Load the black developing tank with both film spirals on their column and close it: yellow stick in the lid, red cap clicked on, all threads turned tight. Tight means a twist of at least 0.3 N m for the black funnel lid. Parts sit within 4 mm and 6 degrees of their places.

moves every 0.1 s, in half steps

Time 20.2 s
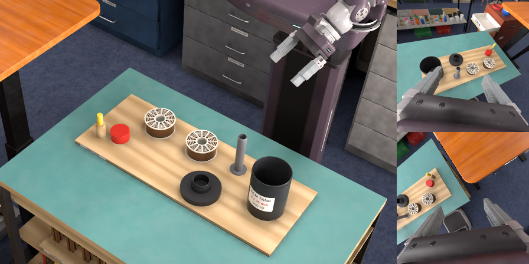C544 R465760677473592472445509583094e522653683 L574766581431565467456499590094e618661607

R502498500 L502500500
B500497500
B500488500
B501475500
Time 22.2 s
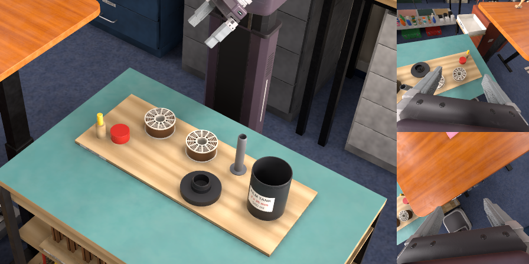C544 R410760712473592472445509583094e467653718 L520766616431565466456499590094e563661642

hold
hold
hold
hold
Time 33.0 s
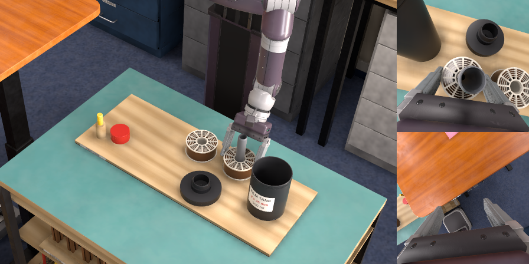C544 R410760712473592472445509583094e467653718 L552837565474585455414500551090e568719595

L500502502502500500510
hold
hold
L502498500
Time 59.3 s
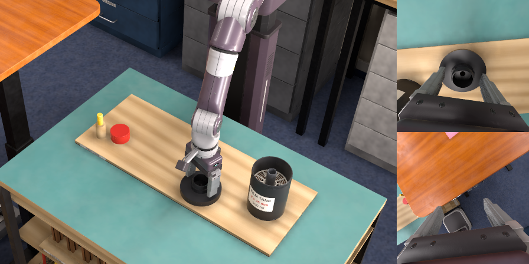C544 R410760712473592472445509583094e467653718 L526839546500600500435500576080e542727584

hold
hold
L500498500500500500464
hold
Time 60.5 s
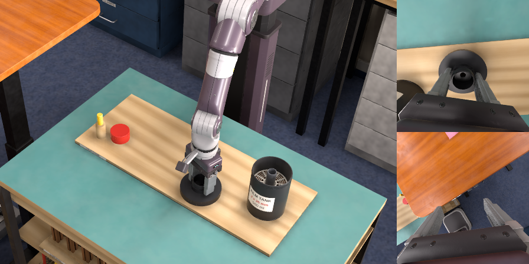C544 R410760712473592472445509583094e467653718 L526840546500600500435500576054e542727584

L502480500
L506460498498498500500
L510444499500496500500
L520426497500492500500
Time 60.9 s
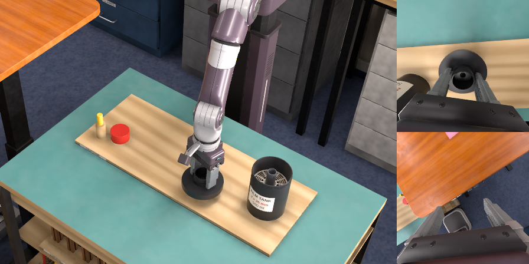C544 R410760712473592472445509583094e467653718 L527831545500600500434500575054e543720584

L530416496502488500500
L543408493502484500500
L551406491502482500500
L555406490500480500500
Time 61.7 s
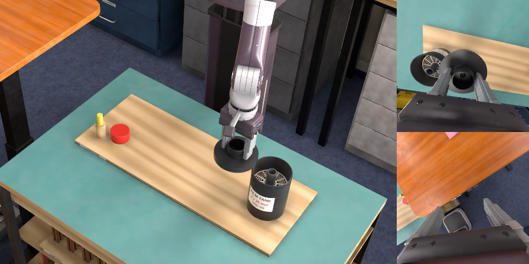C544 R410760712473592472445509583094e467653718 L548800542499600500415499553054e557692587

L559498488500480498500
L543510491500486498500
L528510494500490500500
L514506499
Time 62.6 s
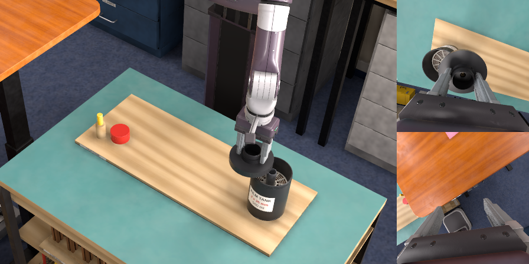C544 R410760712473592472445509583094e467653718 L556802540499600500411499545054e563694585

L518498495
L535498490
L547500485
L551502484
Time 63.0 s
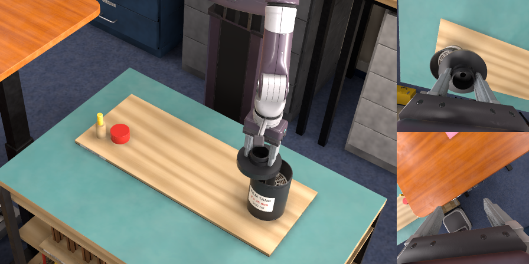C544 R410760712473592472445509583094e467653718 L562802538499600500411499545054e567695585

L549506485
L535512488
L520518495
L510516499
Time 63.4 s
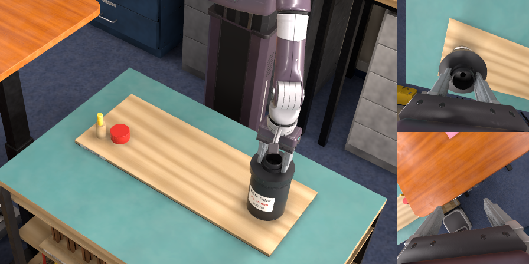C544 R410760712473592472445509583094e467653718 L570805535499600500411499545054e571699583

L504516502
L500512502
L502506502
L502506502
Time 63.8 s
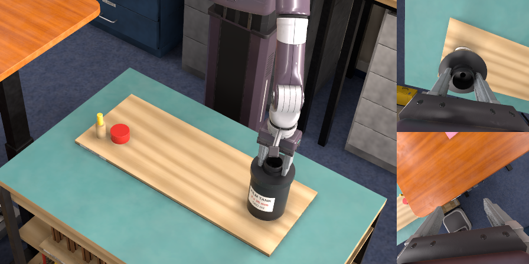C544 R410760713473592472445509583094e467653718 L570807535499600500411499545054e571700582

hold
hold
L502508502500516498500
L502508502500536498500
L502508502500566498500
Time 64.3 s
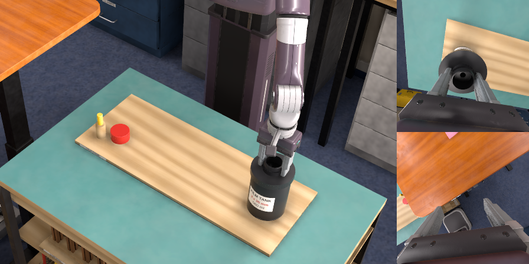C544 R410760713473592472445509583094e467653718 L570807535499600500417499555054e571701582

L502508502500592498500
L502508502498606498500
L502508502498610500500
L502508502500610500500
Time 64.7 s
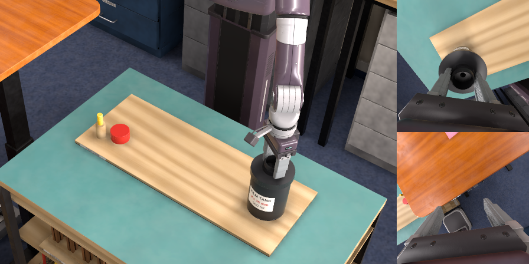C544 R410760712473592472445509583094e467653718 L570807535500600500473500596054e571701582

L502508502500610500500
L502508504498610500500
L502508504498610500500
L502508502500610500500
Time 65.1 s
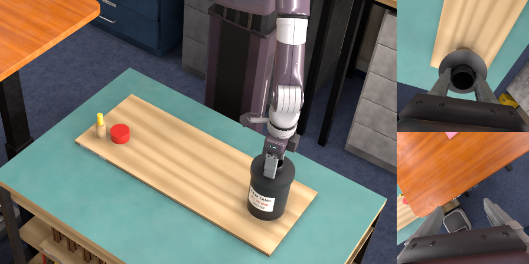C544 R410760712473592472445509583094e467653718 L570808535500600500549500587054e571701582

L502508502500610500500
L502508504498610500500
L502508504500610500500
L502508504500610500500
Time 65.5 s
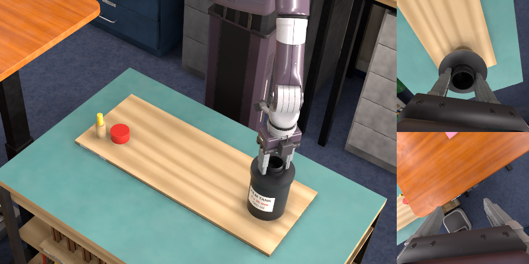C544 R410760712473592472445509583094e467653718 L570808535500600500596500527054e571701582

L502508504500610500500
L502508504500610500500
L502508504500610498500
L502508504500610498500
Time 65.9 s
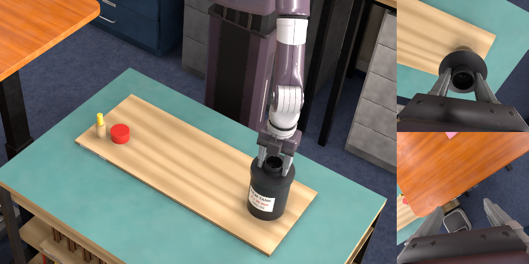C544 R410760712473592472445509583094e467653718 L570808535499600500587500450054e571701582

L502508504500610498500
L502508504500610498500
L502508502500610498500
L502508502498610498500
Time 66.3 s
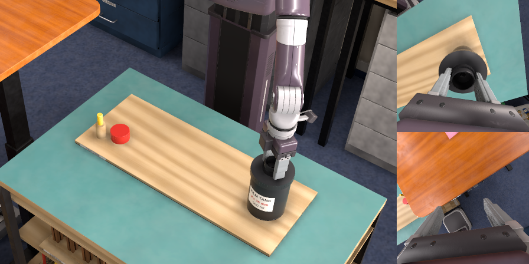C544 R410760712473592472445509583094e467653718 L570808535499600501526501404054e571701582

L502508502498610500500
L502508502498610500500
L502508502498610500500
L502508502498610500500
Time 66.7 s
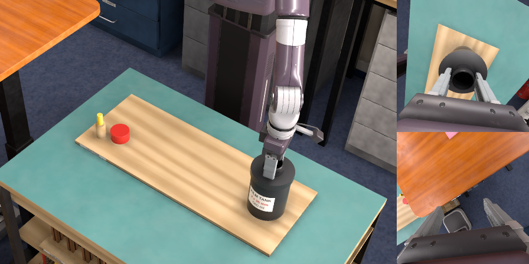C544 R410760713473592472445509583094e467653718 L570808535500600501450501413054e571702582

L502508502498608500500
L502508502498588500500
L502508502500564500500
L502502502500536500500
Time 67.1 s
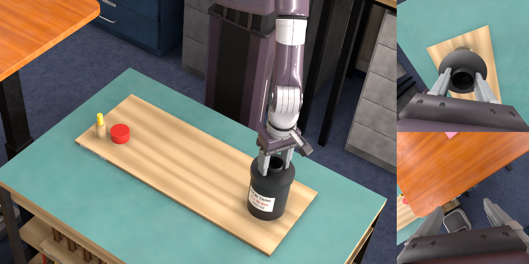C544 R410760713473592472445509583094e467653718 L570808535500600500409500459054e571702583

L502500502500514502515
L502498502
hold
L500496502500500500500
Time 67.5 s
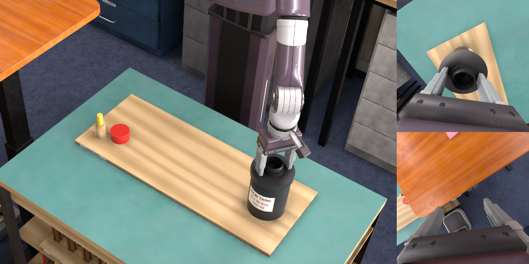C544 R410760712473592472445509583094e467653718 L570808535499600500406500465069e571701583

L500496502500498500500
L500496502500484500500
L502496502500466500500
L502496502500434500500
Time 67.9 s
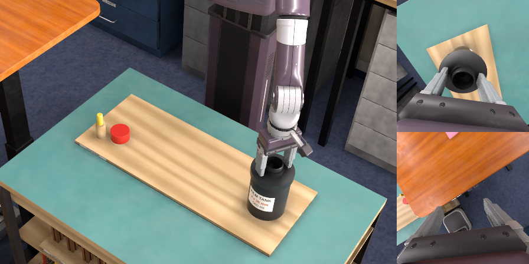C544 R410760712473592472445509583094e467653718 L570808535500600500411500454069e571701583

L502496502500404500500
L500498502500390500500
L500498502500388500500
L500498504502388500500
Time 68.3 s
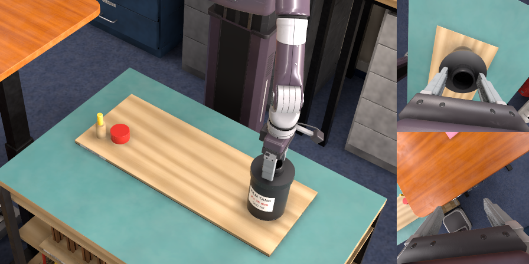C544 R410760712473592472445509583094e467653718 L570808535500600500465500407069e571701583

L502498504502386500500
L502500502500386500500
L502498502500388500500
L500498502500388500500
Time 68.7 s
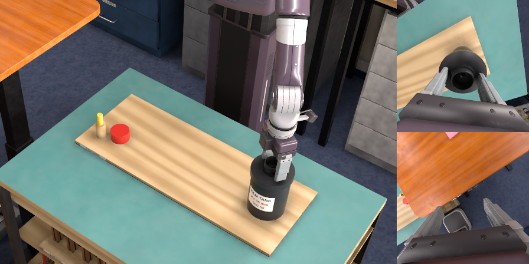C544 R410760712473592472445509583094e467653718 L570808535500600500544500410069e571701583

L500498502500388500500
L500498502500388502500
L502498502500388502500
L502498502500388500500
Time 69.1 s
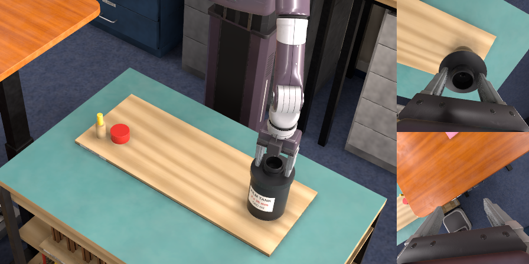C544 R410760712473592472445509583094e467653718 L570808535500600500595500470069e571701583

L500498502500388500500
L500498502500388500500
L502498502500386502500
L502498502500386502500
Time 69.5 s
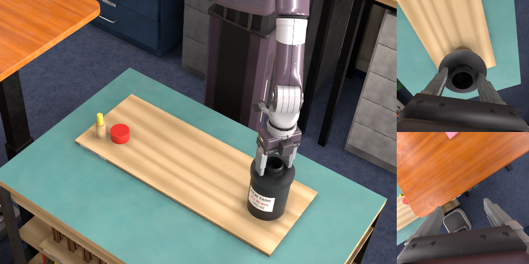C544 R410760712473592472445509583094e467653718 L570808535500600500587500549069e571701583

L500498502500388500500
L500498502502388500500
L500498502500392500500
L502498502500410500500
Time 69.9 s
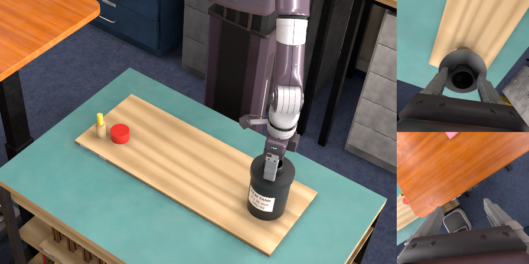C544 R410760712473592472445509583094e467653718 L570808535500600501525499597069e571701583

L502498502500434500500
L502498502500464502500
hold
hold
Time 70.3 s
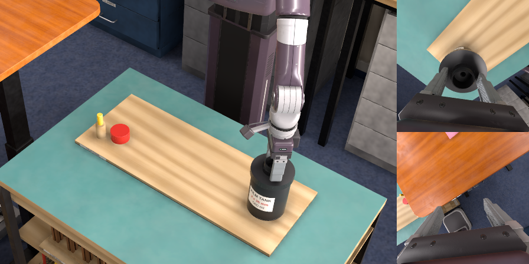C544 R410760712473592472445509583094e467653718 L570808535499600500494500600069e571701583

hold
L500500504
L500502504500500500476
hold
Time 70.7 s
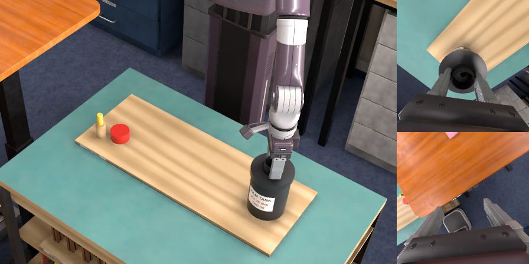C544 R410760712473592472445509583094e467653718 L570808535499600500494500600054e571701583

hold
hold
L502500502500504500500
L502504502500516500500
L502508502498534500500
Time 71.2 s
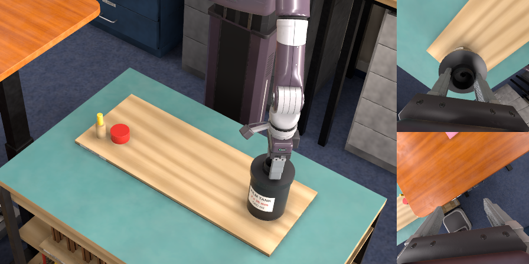C544 R410760712473592472445509583094e467653718 L570808535499600501499499600053e571702583

L502510502498568500500
L502512502498596500500
L502512502498610500500
L502514502498612500500
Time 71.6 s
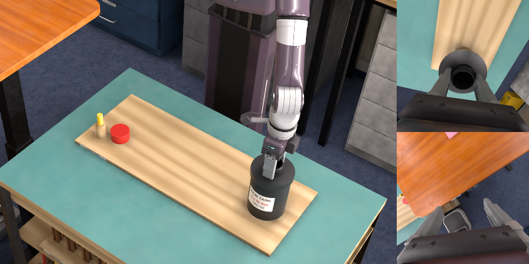C544 R410760713473592472445509583094e467653718 L570808535499600501556500583053e571702583

L502514502498612500500
L502516504498612500500
L502516504498614500500
L502516504500614500500
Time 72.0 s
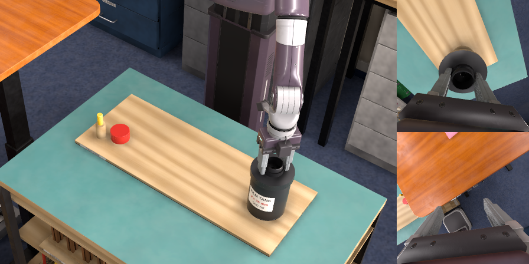C544 R410761713473592472445509583094e467653718 L570808535500600500599500517053e571702583

L502518504500614500500
L502518504500612500500
L502520504500612500500
L502520504500612498500
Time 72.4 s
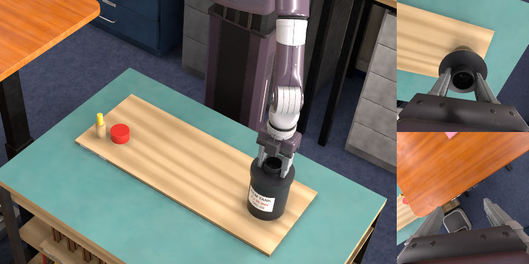C544 R410761713473592472445509583094e467653718 L570809535499600500580500441053e571703583

L504522504500614498500
L504522504500614498500
L504522504500612498500
L504522502500612498500
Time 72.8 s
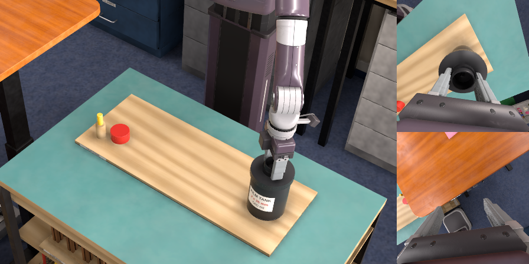C544 R410761713473592472445509583094e467653718 L570809535499600500513500401053e572703583

L504522502500614498500
L504522502498612498500
L504522502498596498500
L502522502500578498500
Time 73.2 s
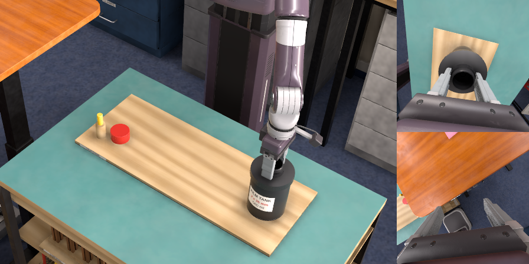C544 R410761713473592472445509583094e467653718 L570809535500600500441500419054e571703583

L502520502500560500500
L502520502500546500500
L502520502502534500500
L502520502502526500500
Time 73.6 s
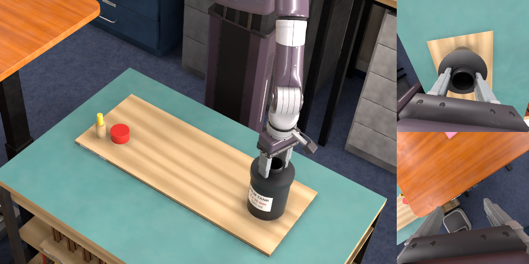C544 R410760713473592472445509583094e467653718 L570809535500600500419500442054e571703583

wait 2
L502518502
hold
L502516502
L502508502500504500500
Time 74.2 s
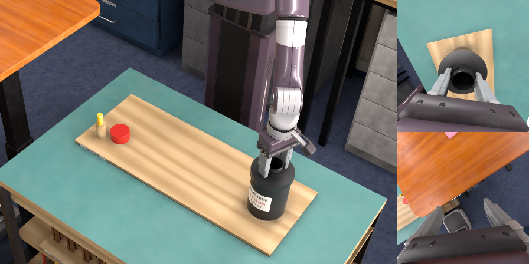C544 R410760713473592472445509583094e467653718 L570809535500600500417499445053e571703583

L502500502500502500517
L502498502
hold
L502496502500500500500
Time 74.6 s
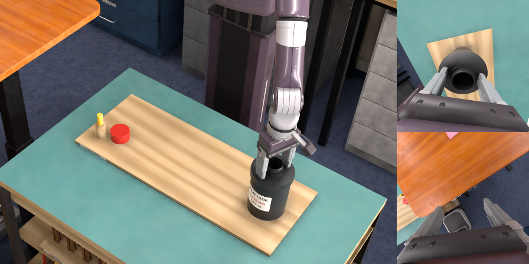C544 R410760712473592472445509583094e467653718 L570809535500600500416500445070e571702583

hold
L500490502
L500482502
L500466502500496500500
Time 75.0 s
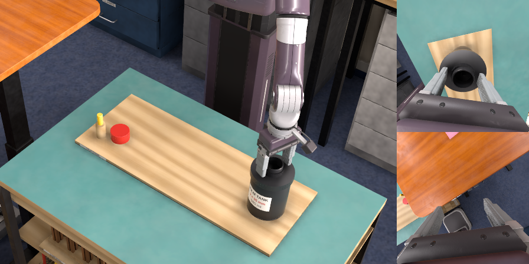C544 R410760712473592472445509583094e467653718 L570807535500600500417500445070e571701584

L496452504500490500500
L483448511500482500500
L467458520500476500500
L446478530500472500500
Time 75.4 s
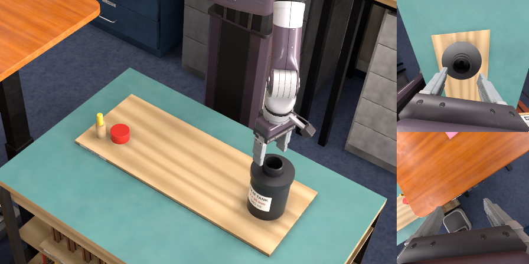C544 R410760712473592472445509583094e467653718 L565798537500600500425500434070e569693587

L427496537502470500470
L417510544502470500500
L413516546500472500500
L410516548500474502500
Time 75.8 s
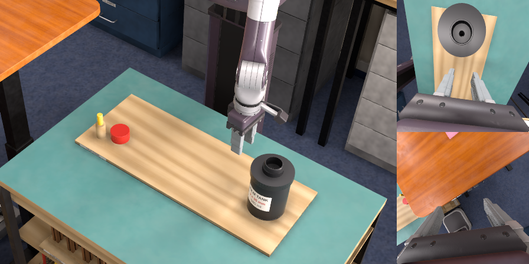C544 R410760712473592472445509583094e467653718 L548800546501600500441500419040e559690590

L410516550502474502500
L410516550502474502500
L412518550500474500500
L411518546500474502500
